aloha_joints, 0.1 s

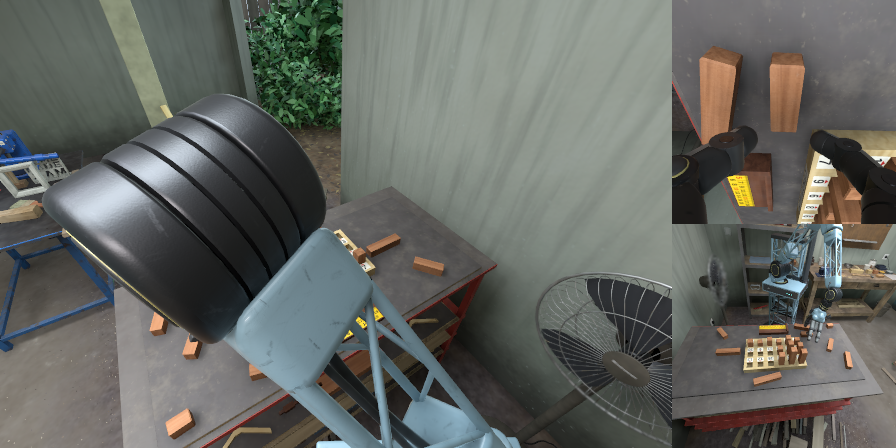R joints -71 32 -20 115 -12 43 34, 444 400 92, 17 -30 -94, 88 48 0, 49, tips 0 -37 176, 30 124 157, 0 35 178, -30 125 157. Torso joints 492. Base. Camera 25 202 822, 76 -1 -65, -2 -100 0
[-1.240, 0.563, -0.345, 2.006, -0.201, 0.755, 0.587, 0.32, 0.000, -0.037, 0.176, 0.030, 0.124, 0.157, 0.000, 0.035, 0.178, -0.030, 0.125, 0.157, 0.492, 0.000, 0.000, 0.000]

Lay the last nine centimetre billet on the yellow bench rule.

[-1.238, 0.576, -0.343, 2.007, -0.200, 0.740, 0.589, 0.24, 0.000, -0.030, 0.176, 0.030, 0.124, 0.157, 0.000, 0.028, 0.178, -0.030, 0.125, 0.157, 0.492, 0.000, 0.000, 0.000]
